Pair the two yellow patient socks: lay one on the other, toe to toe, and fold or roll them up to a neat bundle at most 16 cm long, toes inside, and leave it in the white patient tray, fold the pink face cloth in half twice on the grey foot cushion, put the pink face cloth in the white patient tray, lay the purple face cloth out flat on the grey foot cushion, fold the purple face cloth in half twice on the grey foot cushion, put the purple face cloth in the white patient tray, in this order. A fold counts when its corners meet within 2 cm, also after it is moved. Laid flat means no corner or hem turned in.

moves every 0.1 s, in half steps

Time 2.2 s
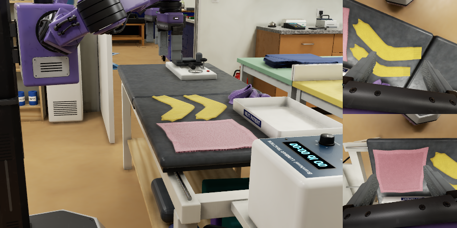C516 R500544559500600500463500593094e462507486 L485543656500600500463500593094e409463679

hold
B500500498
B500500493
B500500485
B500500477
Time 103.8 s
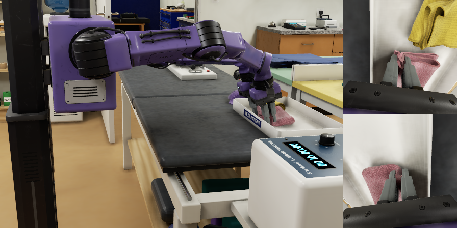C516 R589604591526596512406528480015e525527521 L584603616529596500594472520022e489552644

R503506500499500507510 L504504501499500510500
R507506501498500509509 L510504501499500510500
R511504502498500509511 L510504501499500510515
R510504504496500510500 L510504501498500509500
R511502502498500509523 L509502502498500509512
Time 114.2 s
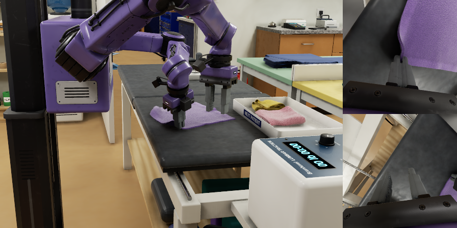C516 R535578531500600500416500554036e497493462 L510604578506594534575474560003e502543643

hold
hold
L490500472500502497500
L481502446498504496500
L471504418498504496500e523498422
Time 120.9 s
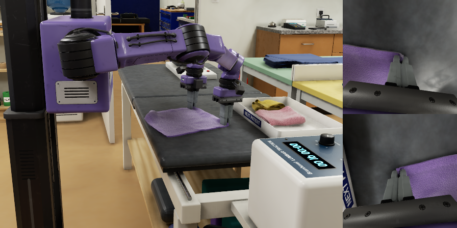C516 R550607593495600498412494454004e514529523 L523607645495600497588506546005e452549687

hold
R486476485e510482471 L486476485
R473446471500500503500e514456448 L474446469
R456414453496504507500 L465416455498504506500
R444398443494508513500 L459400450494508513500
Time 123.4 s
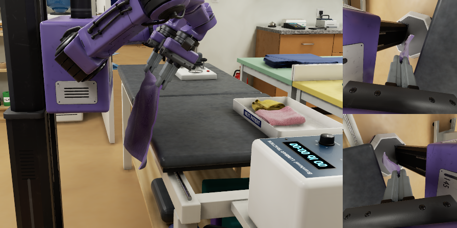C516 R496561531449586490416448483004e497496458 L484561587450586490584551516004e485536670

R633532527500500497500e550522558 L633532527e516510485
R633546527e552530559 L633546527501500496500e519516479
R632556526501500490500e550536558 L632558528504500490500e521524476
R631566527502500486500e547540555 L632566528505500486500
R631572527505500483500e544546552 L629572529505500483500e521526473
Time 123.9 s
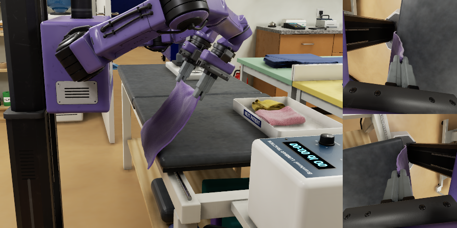C516 R523571537453588490414452482004e508502470 L512571593453588491586548517004e489539665

R626576526506500481500e542552553 L627578529503500481500e518528471
R625580525504500480500e539558553 L625582528503500481500e519524469
R622586525504500480500 L622586528503500481500
R621590524504500480500 L619590528504500480500
R615596521504502480500 L614594525504500480500
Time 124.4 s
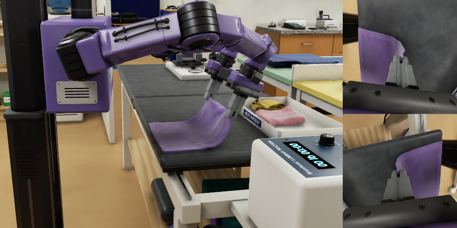C516 R548588542463593493409463481004e516514481 L537588598463593492591537518004e494545658

R608598520503502481500 L606598524504500480500e514566451
R596596518503500481500 L596596521503500481500e511568448
R580584515502500486500 L579586519502500486500e508560451
R562566512 L561568516e507542458
R539542507 L536542510502500494500e504526471
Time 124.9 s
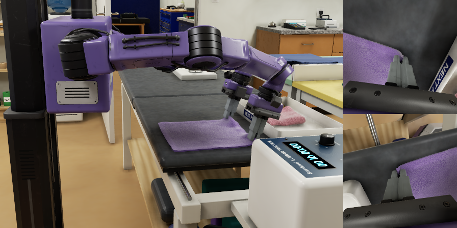C516 R565605545471596494406471481004e520528494 L554605602471596494594529519004e497557648

R519520503501500496500 L517522505e502512486
hold
hold
hold
hold
R502500501503500484510 L502498501503500484510
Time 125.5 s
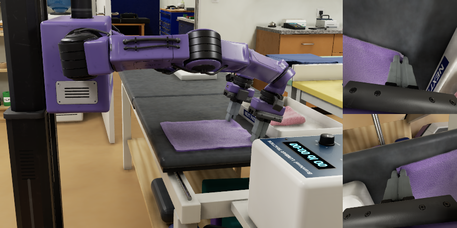C516 R567607545473596495406472481004e520530496 L555607602473596495594528519004e497558646

R504498501507500468512 L504498501507500468511
R507494501509500457500e491460431 L507494501509500457500e467524540
R510490504510500455509 L511490502508500454509
R513482506508500467500 L514484502505500467500
R514474505505500483503 L516476503503500481504
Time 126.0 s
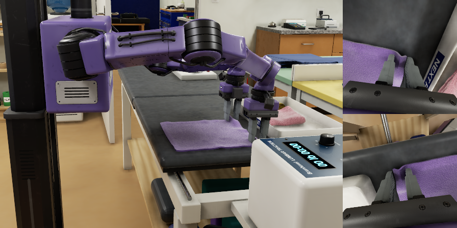C516 R568605545497600500402497480025e519523485 L557605603497600499598503520024e492561653

R511466502 L511466502
R506462500500500500509 L506462502501500498509
R504476493500500503500 L500476503499500504500e507488498
R502494489499500507500 L500494506499500507500e504498495
R502506489
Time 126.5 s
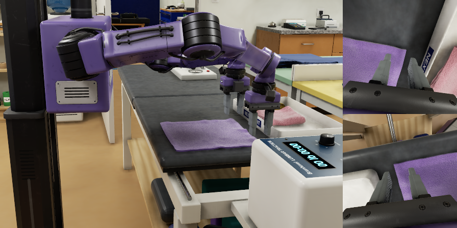C516 R570600545499600500402499480037e518520484 L558600603499600500598501520037e493559653

hold
L500502500
hold
hold
hold
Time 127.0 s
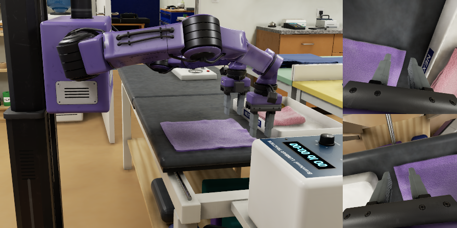C516 R570601544497600500402497480037e518521484 L558601604497600499598503520037e493559653

R500518503 L498518499
R499534507498498499500 L495536496499498502500
R496542510 L494544495
R495538509 L495540496
R493524505 L493526496e494516498
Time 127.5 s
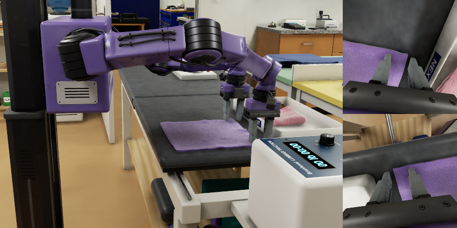C516 R570607545497600499402497480037e519524486 L558606603496600499598504521037e492561653

R492512501502500501492 L491512498502500501492e494512498
R489506498500500503500e501510493 L489506498500500503500
R489506498500500503492e501506493 L489506498500500503484
R489506498499500504500e500504494 L489506498
R489506498499500504492 L489506498500500503493
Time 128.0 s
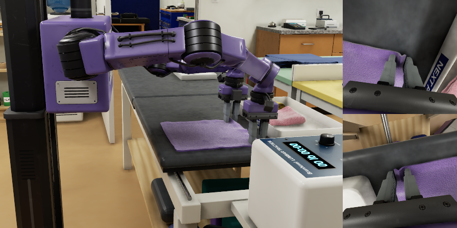C516 R568607545496600499402496479021e519524486 L556607602495600499598505521021e492563653

R487504497 L487506499499500504500
R490504496499500502493 L490506499499500504493
R493504496499500502493 L490504499499500502493
R494504498
hold
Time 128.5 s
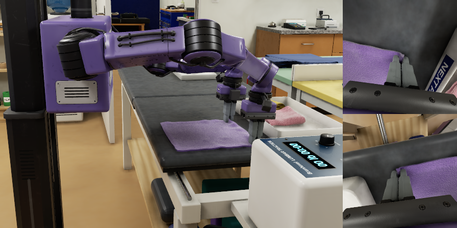C516 R566607545494600499402494479005e519524485 L554607602494600498598506520006e491563654

hold
R498504499502500501490
hold
hold
hold
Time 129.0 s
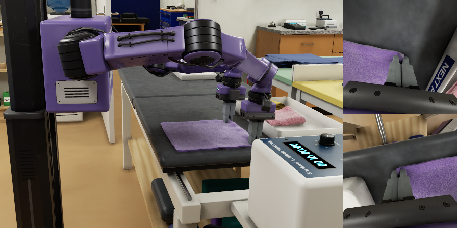C516 R566607545494600499402494479005e519524485 L553607602494600498598506520006e491563654

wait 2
R487472497500500497500 L486474498501500498500
R473440495500500494500 L471442496503500497500
R454408492501500493500e476436452 L454410492502500494500e494456537
R436394488501500493500e468430443 L437394490502500491490e490448542
R418398484501500493500e461430436 L421398487502500491500e484448545
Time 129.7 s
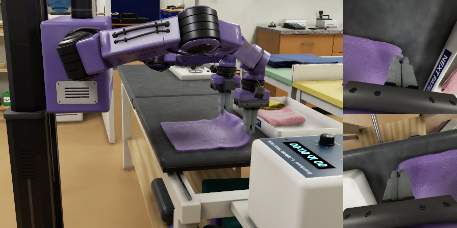C516 R560596544498600500402498480005e516515478 L547596601497600499598503521005e490557659

R405410483501500493500e455432433 L408410486501500493500e480446547
R392434480501500493500e452442434 L393434483501502493500e475454547
R381460478501500493500e452454436 L381458481501502493500e470466543
R375496478502500491500e458472442 L377494479502500491500e466488539
R378526478502500491500e469488451 L380524479504500493500e468506530
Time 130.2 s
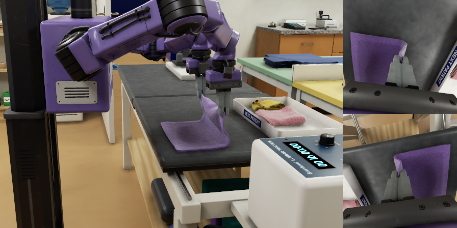C516 R538583540505600501402505480004e506504465 L526583597504600500598496520004e485549668

R392554480501500493500 L393554483502500494500e465524525
R408568483502500494500 L408568483501500493500e466536518
R431568487502500494500 L431568487e469542510
R451558492 L453558490500500494500
R471538496 L473538495
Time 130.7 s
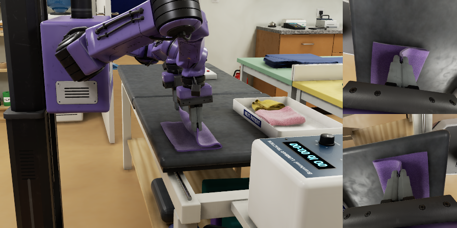C516 R521594537509600502403510480004e504505460 L509594594509600501598491520004e478555672

hold
hold
hold
hold
R486510498 L483508498
R471518496 L467518495
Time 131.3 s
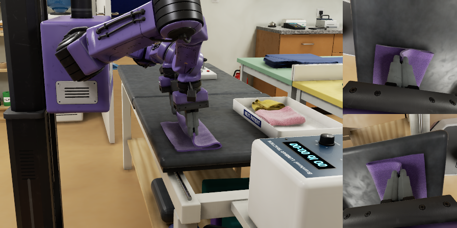C516 R518598537510600502403510480004e505506460 L506598594510600501597490520004e477557672

R464524495 L460524494
R467522495 L463524494
R479516497 L476516497
hold
hold
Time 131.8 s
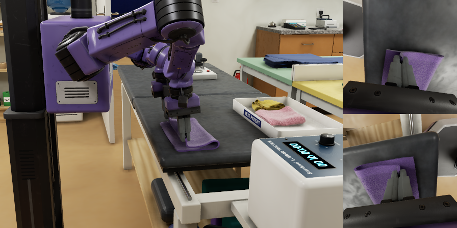C516 R513602536510599502403510480004e506507461 L500602593510599501597490520004e475558673

hold
hold
R500508500500498497500 L498508499503498500500
R500514500500496497510 L496514499503496500510e500514494
R497512500500496497504 L496512499503496500504
R496504499500498500504 L494504500500498500505
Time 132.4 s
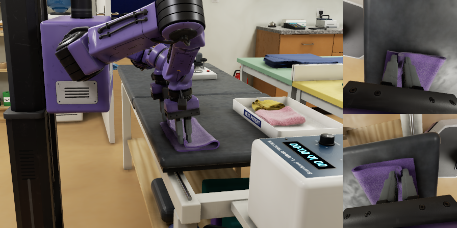C516 R512603536511599502403511478007e506507461 L500603593510599503597490521008e475560672

R490492499 L491492498
R484484497500500503510 L484484497499500502519
R480480496499500504500 L480480496499500504500
R478480494499500507500 L477480496499500507500
R476490494499500507500e495500493 L476490494498500509500
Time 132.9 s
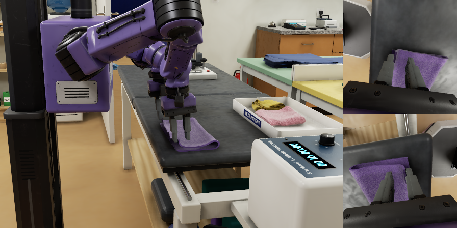C516 R509601535509600502403509478027e505506460 L496601592508600502597492522027e476558673

R474504493498500509500e501508496 L474504493498500509500
R474518493496500510500 L474518493498500509500
R478522494496500510503 L476522494499500510503
R487506497498500509500 L487506497498500509500
R497484500499500507503 L498482499499500507504
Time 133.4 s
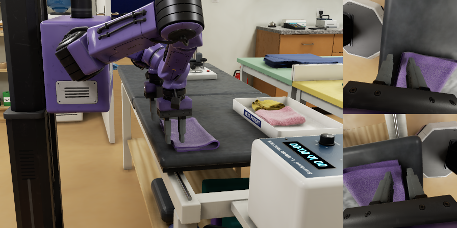C516 R505603534502600500402502478030e506507460 L492603591502600501598498522030e476559672

R510460504 L511458502e513478501
R519448506 L520448504
R517458505 L517458505
hold
R503490500
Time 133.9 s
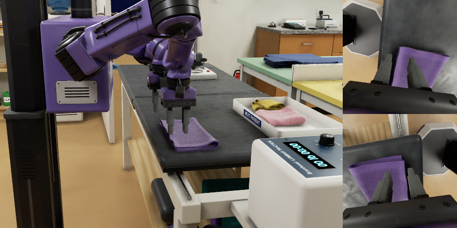C516 R507595535500600500402500478034e503504459 L494595592500600501598500522034e478554673

hold
R500498500
hold
R501498498500510500500 L505484491499510502500
R501496498502530501500e494496495 L516456479500528503500
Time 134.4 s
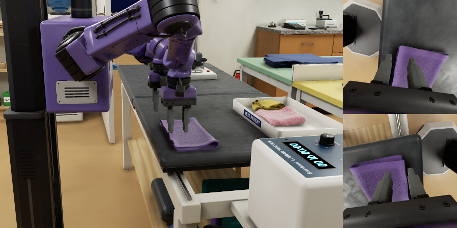C516 R507595535500600500402500481034e503504459 L495593591499600500598500519034e478554672

R501494496504548501500 L532434461499548504500
R502494494504558501500 L545428443499566504500e572474436
R501496493504562501503 L558442428500578506503e578486417
R501498493503564503500 L568464416500584506500e576504402
R501502493505566504500 L575484412500586506500e568510395
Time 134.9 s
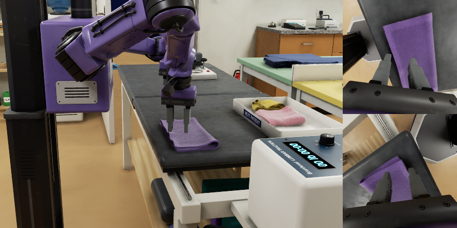C516 R508594534500600503402499517037e500501458 L504582580496600501597504476037e492549659

R502502491506566502500 L579498407498586506500e559506397
R502504491506564502500 L579506407498586506500e550504395
R502504494504564501500 L579508407499586504500e544494395
R501506496503564503504 L581508408499586504504e537492391
R501508496503564503500e493490499 L581508408499584504500e531486392
